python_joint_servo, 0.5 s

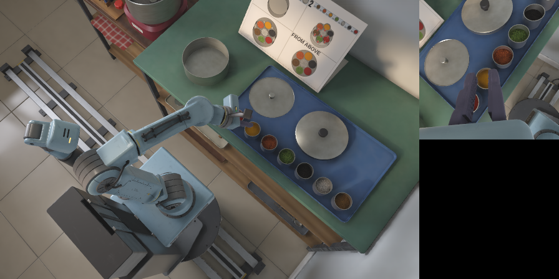R joints 29 -21 23 128 -50 42 -126, 391 -90 173, 56 -55 -62, -70 -71 0, 17. Torso joints 273. Base. Camera 54 -316 1166, 20 27 -94, 69 -73 -6
arm.servo_j([0.513, -0.371, 0.400, 2.228, -0.880, 0.732, -2.205])
arm.gripper.move(0.017)
torso.move(0.273)
base.move(0.000, 0.000, 0.000)

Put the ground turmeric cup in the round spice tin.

arm.servo_j([0.508, -0.372, 0.395, 2.219, -0.875, 0.742, -2.218])
torso.move(0.221)
